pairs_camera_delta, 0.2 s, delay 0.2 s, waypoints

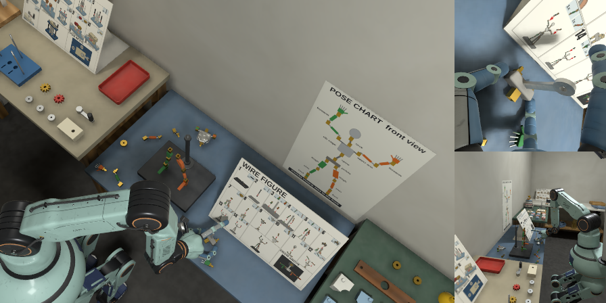R -54 301 1527, 62 -12 78, 76 35 -55, 102, tips 0 -43 147, 78 45 143, -38 22 147. Base. Camera 2192, 9 -44 -89

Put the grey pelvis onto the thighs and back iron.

position x=+0 y=+0 z=-1 grip=-7 thumb thumb_x=+0 thumb_y=+5 thumb_z=+0 index index_x=+0 index_y=+0 index_z=+0 middle middle_x=+5 middle_y=-3 middle_z=+0 | base forward=-1 left=+0 turn_left=+0.0
